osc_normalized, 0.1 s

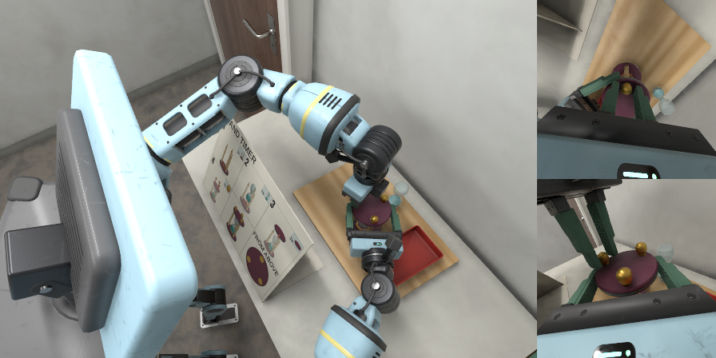R 613 188 133, 16 98 -14, 99 -17 -1, 95. L 585 208 164, 0 0 -100, 74 67 0, 26. Base. Camera 402 -124 886, -4 50 -86, 99 -9 -10

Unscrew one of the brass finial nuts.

[0.000, 0.000, 0.000, 0.000, 0.000, 0.000, -0.53, -0.003, 0.005, 0.001, -0.012, -0.009, -0.359, 0.52, 0.000, 0.000, 0.000]
